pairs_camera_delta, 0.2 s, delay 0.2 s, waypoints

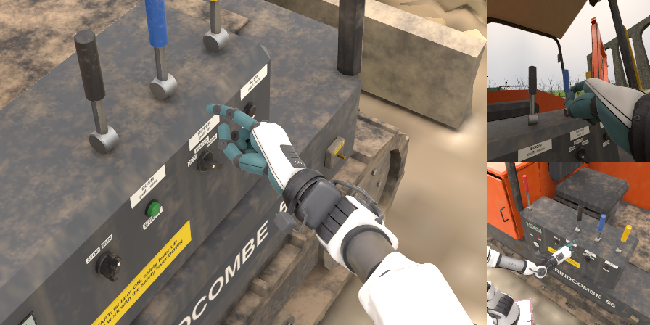R -36 -16 1166, -80 5 60, -2 -100 5, 0, tips 33 78 94, 29 110 122, 6 40 64, -10 38 59. Camera 2094, -1 -69 -73

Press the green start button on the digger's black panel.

position x=+0 y=+44 z=+59 rotation rx=+7.0 ry=-4.7 rz=-15.5 thumb thumb_x=+0 thumb_y=+0 thumb_z=+1 index index_x=+0 index_y=+1 index_z=+0 middle middle_x=+0 middle_y=+0 middle_z=+0 ring ring_x=+0 ring_y=-1 ring_z=+0
